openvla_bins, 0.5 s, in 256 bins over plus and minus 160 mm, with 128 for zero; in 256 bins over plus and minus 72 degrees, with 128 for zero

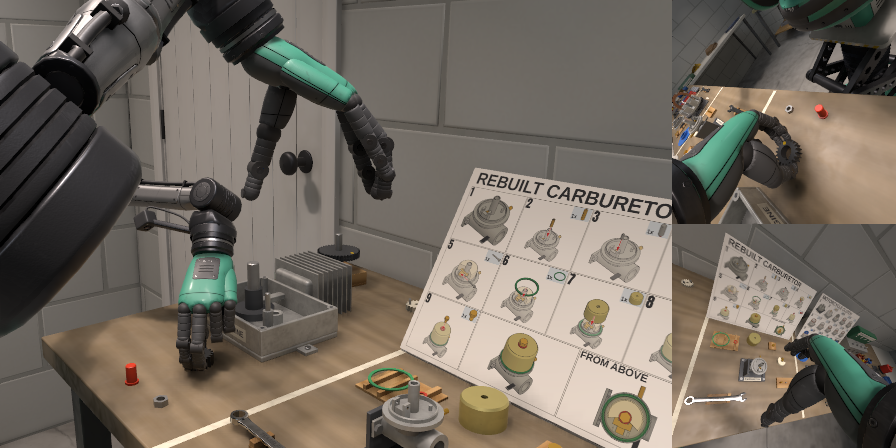R -20 -36 596, -1 97 24, 97 -5 23, 96, tips 15 -12 123, 21 106 124, 4 106 125, -13 107 122, -28 104 102. L -192 180 887, -2 97 24, -4 -24 97, 35, tips 15 -22 124, 24 -72 125, 6 -72 125, -10 -40 61, -21 -40 54. Base. Camera 419, 1 -97 -24

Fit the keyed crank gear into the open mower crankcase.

128 128 128 128 128 128 255 128 128 128 128 128 128 128 128 128 128 128 128 128 128 128 143 60 157 129 90 118 54 128 128 128 128 128 128 128 128 128 128 128 126 127 127 126 128 128 128
